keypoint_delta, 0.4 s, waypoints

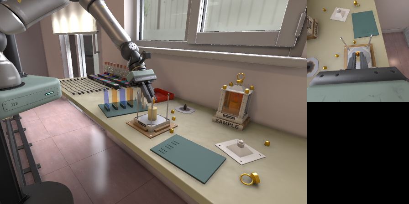R 2 203 610, 44 76 -48, -73 0 -68, 11. Base. Camera 1052, 2 33 94, 100 -5 0

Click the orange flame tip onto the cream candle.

R500504500493501493508501507 B500500500
